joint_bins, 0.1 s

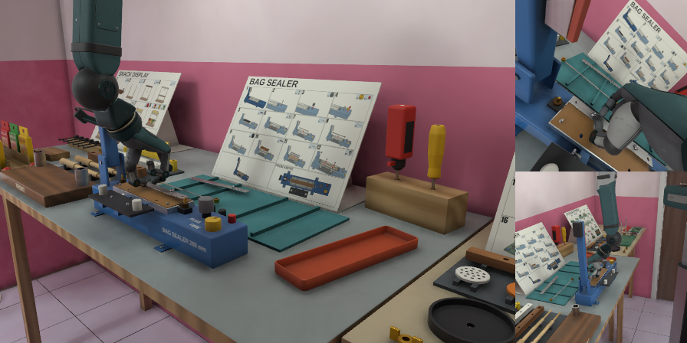R joints 44 81 107 -44 7, 389 -288 868, 3 7 -100, 65 -76 -3, 4, tips 18 32 107, 19 59 108, 6 43 66. Torso joints 936. Base. Camera -499 -459 1138, 96 -5 -26, -6 -100 -1

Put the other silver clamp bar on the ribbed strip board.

128 127 129 128 128 0 128 128 128 128 128 128 128 128 128 128 128 128 128
